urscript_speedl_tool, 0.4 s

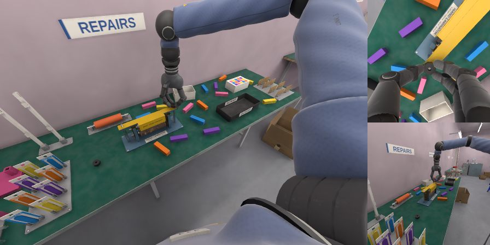R -56 456 600, 0 100 0, -92 -1 38, 19, tips 0 -22 176, 15 20 177, -15 19 177. Base. Camera 1370, 0 71 71, 100 0 0

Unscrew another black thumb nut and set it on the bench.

speedl(in_tool([-0.003, 0.001, -0.001, -0.01, 0.00, -1.83]), a=5)
rq_move(247)
set_thumb([0.000, 0.000, 0.000])
set_index([0.000, 0.000, 0.000])
set_middle([0.000, 0.000, 0.000])
set_base([0.000, 0.000, 0.000])
